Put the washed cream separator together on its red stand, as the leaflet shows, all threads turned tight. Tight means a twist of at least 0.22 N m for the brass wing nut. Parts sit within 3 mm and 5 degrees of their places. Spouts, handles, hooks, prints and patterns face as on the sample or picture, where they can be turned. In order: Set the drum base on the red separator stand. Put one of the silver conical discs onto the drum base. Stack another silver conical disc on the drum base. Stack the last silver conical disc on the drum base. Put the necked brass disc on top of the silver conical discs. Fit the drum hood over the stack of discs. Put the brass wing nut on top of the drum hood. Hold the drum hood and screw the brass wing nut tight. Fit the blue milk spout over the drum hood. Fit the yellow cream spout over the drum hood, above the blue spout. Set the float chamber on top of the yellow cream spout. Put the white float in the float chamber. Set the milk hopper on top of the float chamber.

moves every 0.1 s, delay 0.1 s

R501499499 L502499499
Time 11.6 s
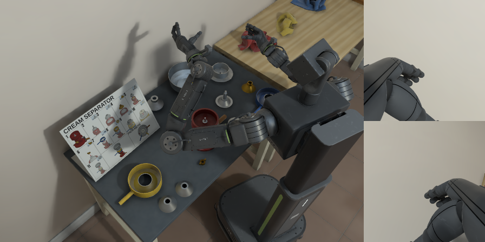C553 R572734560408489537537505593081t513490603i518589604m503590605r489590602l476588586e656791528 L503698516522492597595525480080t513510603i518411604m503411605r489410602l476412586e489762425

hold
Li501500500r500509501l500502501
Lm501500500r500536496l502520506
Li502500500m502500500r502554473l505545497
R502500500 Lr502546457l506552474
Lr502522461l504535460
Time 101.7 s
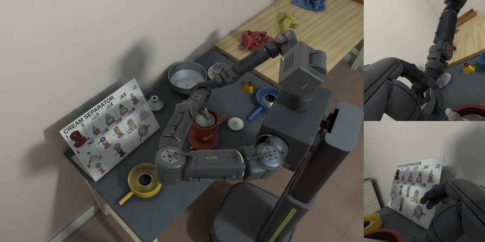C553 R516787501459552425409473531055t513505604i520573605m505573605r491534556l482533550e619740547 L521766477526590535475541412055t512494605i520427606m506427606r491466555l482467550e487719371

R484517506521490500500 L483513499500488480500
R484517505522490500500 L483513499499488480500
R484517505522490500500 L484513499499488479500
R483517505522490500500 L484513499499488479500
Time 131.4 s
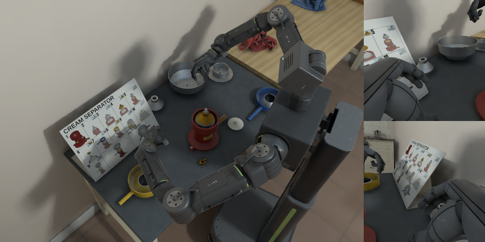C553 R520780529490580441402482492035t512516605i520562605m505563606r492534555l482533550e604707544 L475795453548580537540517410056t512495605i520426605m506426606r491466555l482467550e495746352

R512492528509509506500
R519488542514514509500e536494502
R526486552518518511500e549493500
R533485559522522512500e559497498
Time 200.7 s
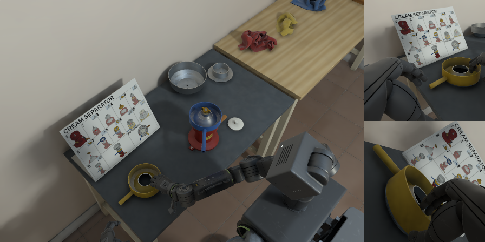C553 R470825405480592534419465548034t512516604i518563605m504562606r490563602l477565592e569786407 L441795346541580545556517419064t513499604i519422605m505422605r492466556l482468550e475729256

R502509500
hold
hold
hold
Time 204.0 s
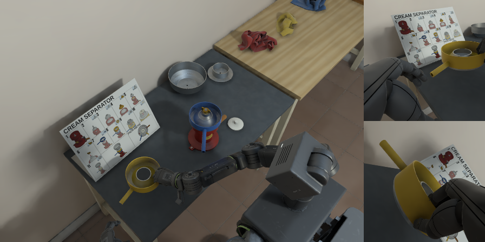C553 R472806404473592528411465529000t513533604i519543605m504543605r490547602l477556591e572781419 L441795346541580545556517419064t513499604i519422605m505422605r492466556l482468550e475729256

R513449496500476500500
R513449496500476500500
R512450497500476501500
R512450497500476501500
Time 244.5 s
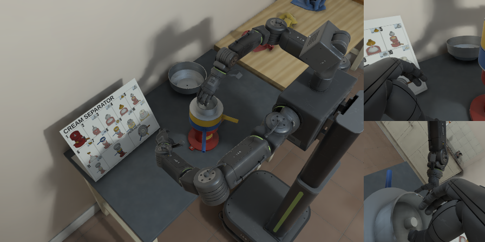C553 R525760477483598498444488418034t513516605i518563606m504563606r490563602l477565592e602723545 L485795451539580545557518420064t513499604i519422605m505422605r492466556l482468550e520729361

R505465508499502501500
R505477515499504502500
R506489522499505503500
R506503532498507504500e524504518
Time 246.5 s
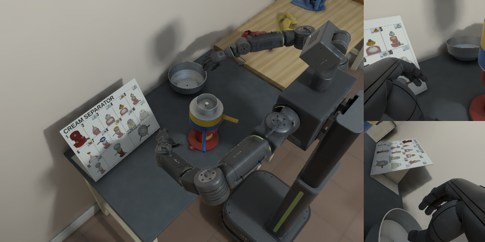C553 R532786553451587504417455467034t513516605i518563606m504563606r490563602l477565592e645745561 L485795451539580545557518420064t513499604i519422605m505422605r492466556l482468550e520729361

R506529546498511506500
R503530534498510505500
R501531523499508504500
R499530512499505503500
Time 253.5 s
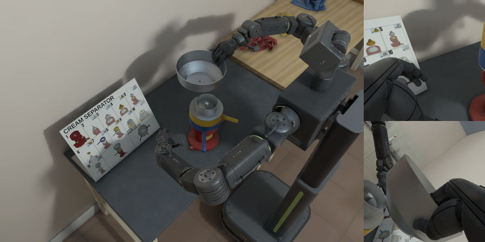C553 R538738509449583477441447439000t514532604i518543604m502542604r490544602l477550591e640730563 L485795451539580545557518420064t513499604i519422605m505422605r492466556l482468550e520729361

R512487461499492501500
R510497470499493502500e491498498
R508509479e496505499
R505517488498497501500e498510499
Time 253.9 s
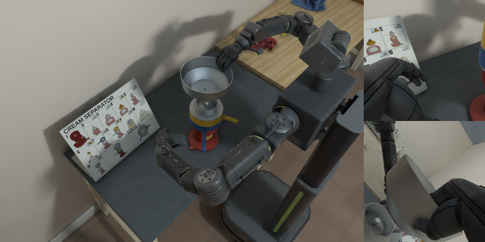C553 R541735497452583473447447434000t514532604i518543604m502542604r490544602l477550591e636727562 L485795451539580545557518420064t513499604i519422605m505422605r492466556l482468550e520729361

R504520494498498501500e500514499
R503516497e500512499
Rt502534479m502491494r500496498l501498500
R502503499499500502500
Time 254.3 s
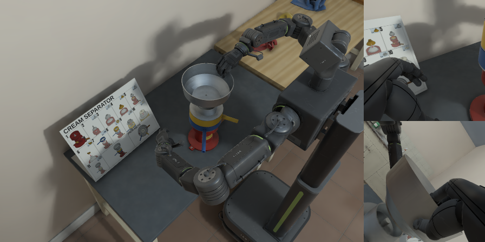C553 R541741494452583471448447433000t514532604i518543604m502542604r490544602l477550591e635729562 L485795451539580545557518420064t513499604i519422605m505422605r492466556l482468550e520728361

hold
Rm500493496r501495498
R502498500498500502500
hold
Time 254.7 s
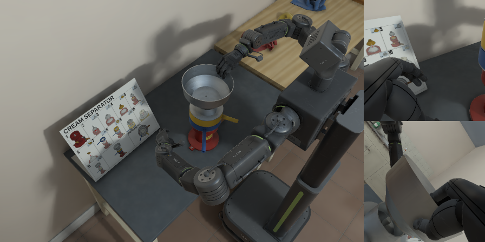C553 R541742494452583471449447433000t513532604i518543604m503542604r489545602l477550592e635730562 L485795451539580545557518420064t513499604i519422605m505422605r492466556l482468550e520729361

Rm501492495l501497499
hold
hold
Rm502491494
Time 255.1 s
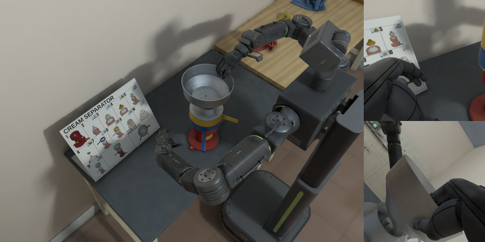C553 R541742494452582470449446433000t513532604i518543604m502542604r489544602l477549592e636731562 L485795451539580545557518420064t513499604i519422605m505422605r492466556l482468550e520729361

R503498500
hold
Rm500494497l500498500
hold
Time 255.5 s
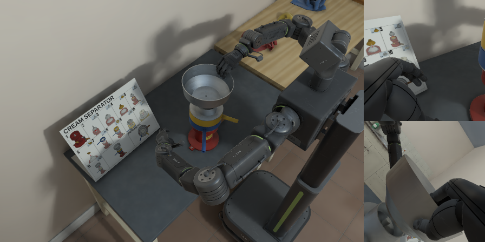C553 R541742494452582470449446433000t513532604i518543604m505542603r489544602l477549592e636731562 L485795451539580545557518420064t513499604i519422605m505422605r492466556l482468550e520729361

hold
R503498499
R504498499500500501500i498485493l501496499
R505497498501500500500
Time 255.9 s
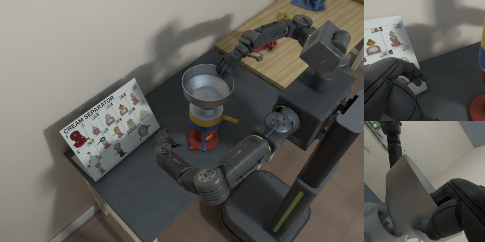C553 R541742494452582470449446433000t513532604i518543604m505542604r489544602l477550592e636731562 L485795451539580545557518420064t513499604i519422605m505422605r492466556l482468550e520729361

R505497498502500499500
R505498497
R504501498
R503503499
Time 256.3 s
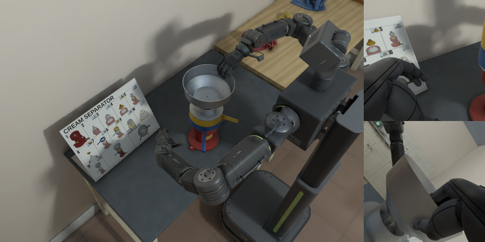C553 R542742494453584473448449432000t513532604i518543604m505542604r489544602l477549592e636729562 L485795451539580545557518420064t513499604i519422605m505422605r492466556l482468550e520729361

R502505500
R502505500
R502506500
R502506499
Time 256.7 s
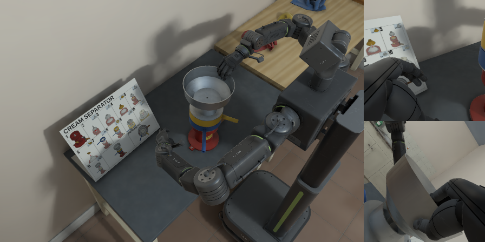C553 R542744494453584473448449432000t513532604i518543604m505542604r489544602l477549592e636730562 L485795451539580545557518420064t513499604i519422605m505422605r492466556l482468550e520729361

R502506499
R502505500
R503505500
R503506500
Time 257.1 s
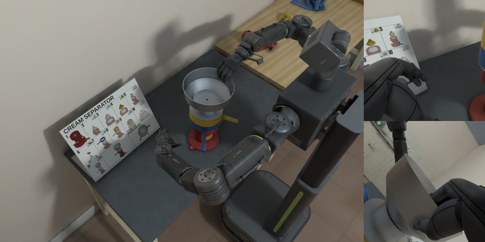C553 R542746494453584473448449432000t513532604i518543604m505542604r489544602l477549592e636731562 L485795451539580545557518420064t513499604i519422605m505422605r492466556l482468550e520729361

R503506500
R502506500
R502505500
R502504500
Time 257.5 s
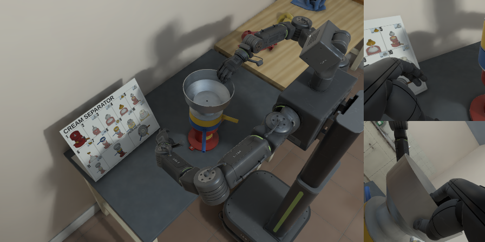C553 R543749494453584473448449432000t513532604i518543604m505542604r489544602l477549592e636733562 L485795451539580545557518420064t513499604i519422605m505422605r492466556l482468550e520729361

R502502499
Rt502533480r501494497l501497499
hold
hold
hold
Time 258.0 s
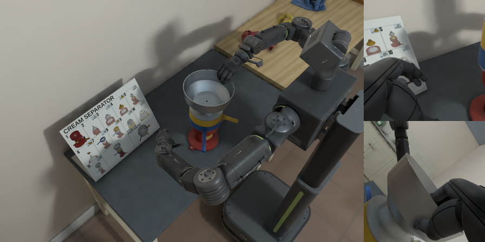C553 R543750494453584473448449432000t513532604i518544604m505542604r489544602l477549592e636733562 L485795451539580545557518420064t513499604i519422605m505422605r492466556l482468550e520729361

R502498500
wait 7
R502500500500500500500t501525488i498489495m500495498r501496498l501498499
Rt500508498i499497499m500499500r500499500l500499500
R501501500t500499500i501501500m500501500r500501500l500501500
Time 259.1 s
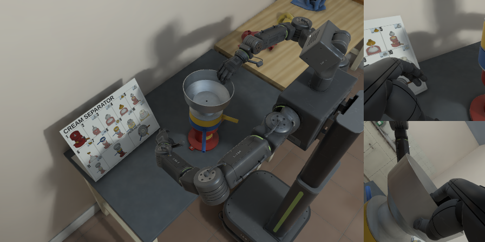C553 R543750494453584473448449432000t513532604i517544604m505542604r490544602l477548592e636733562 L485795451539580545557518420064t513499604i519422605m505422605r492466556l482468550e520729361

Rt500499500i502501500m500501500r500502500l500502500
Rt500499500i501502500m500502500r500502500l500503500
Rt500498500i500502500m500503500r500503500l500503500
Rt500494500i500506500m500508500r500508500l500506500
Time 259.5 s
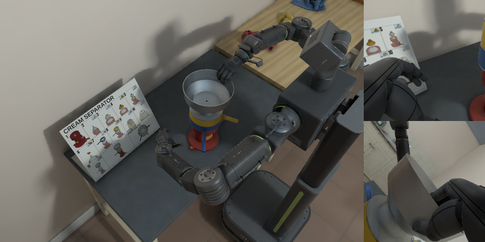C553 R543750494453584473448449432003t513530604i518546605m505544605r490546602l477550592e636733562 L485795451539580545557518420064t513499604i519422605m505422605r492466556l482468550e520729361

Rt500488500i500514500m500513501r500511500l500509500
Rt500488500i500517500m499513501l500509500
Rt500493500i500510500m499509500r500508500l500507500
Ri500502500m499505500r500505500
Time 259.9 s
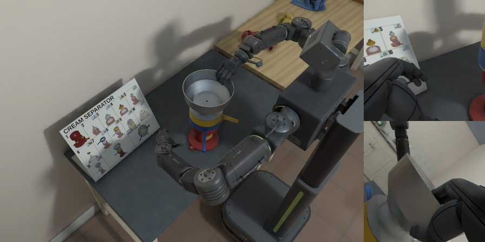C553 R543750494453584473448449432024t513520604i518558605m505556605r489556602l477559592e636734562 L485795451539580545557518420064t513499604i519422605m505422605r492466556l482468550e520729361

hold
hold
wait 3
R502498500
R502492500
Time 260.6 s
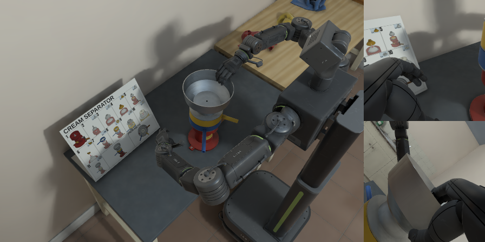C553 R543750494453584473448449432030t513518604i518561605m504560605r489561602l477563592e636734562 L485795451539580545557518420064t513499604i519422605m505422605r492466556l482468550e520729361

R503483501
R504472502
R505464503
R505460504
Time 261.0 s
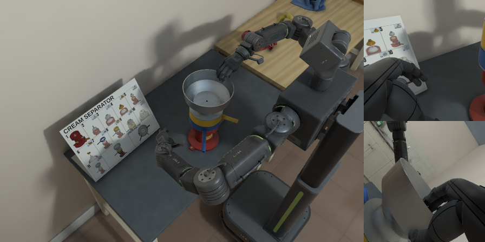C553 R543745494453584473448449432030t513518604i518561605m504560605r489561602l477563592e636732562 L485795451539580545557518420064t513499604i519422605m505422605r492466556l482468550e520729361

R506461505
R508468507
R512475510500500500500
R519483516e520494504
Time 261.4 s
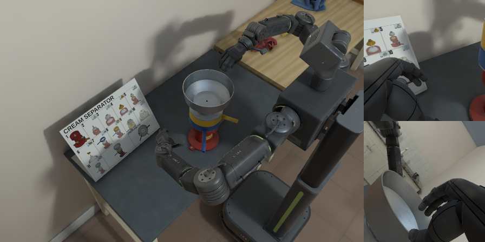C553 R545733496453584473448449432030t513518604i518561605m504560605r489561602l477563592e637727562 L485795451539580545557518420064t513499604i519422605m505422605r492466556l482468550e520729361

R526487522
R531490527
R532491528
R528493524
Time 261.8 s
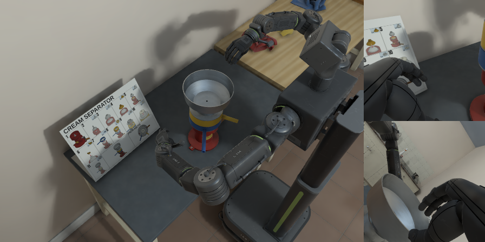C553 R552729503453584473448449432030t513518604i518561605m504560605r489561602l477563592e645726564 L485795451539580545557518420064t513499604i519422605m505422605r492466556l482468550e520729361

R522495518
R513497511
R507499505
hold
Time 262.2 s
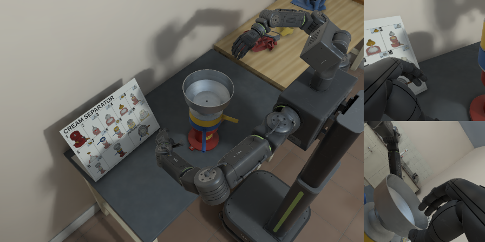C553 R559727509453584473448449432030t513518604i518561605m504560605r489561602l477563592e654727564 L485795451539580545557518420064t513499604i519422605m505422605r492466556l482468550e520729361

hold
hold
hold
hold
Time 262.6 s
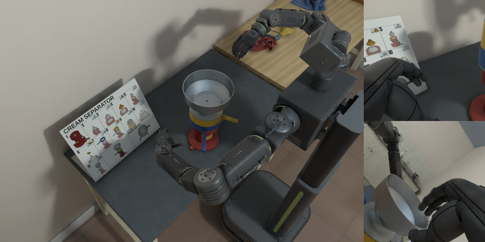C553 R559727509453584473448449432030t513518604i518561605m504560605r489561602l477563592e654727564 L485795451539580545557518420064t513499604i519422605m505422605r492466556l482468550e520729361

hold
hold
hold
hold
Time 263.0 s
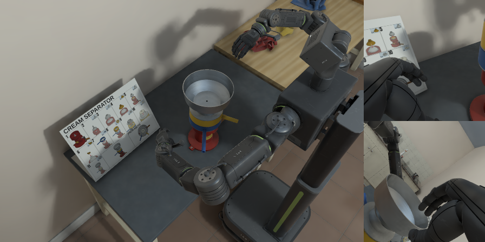C553 R559727509453584473448449432030t513518604i518561605m504560605r489561602l477563592e654727564 L485795451539580545557518420064t513499604i519422605m505422605r492466556l482468550e520729361

done
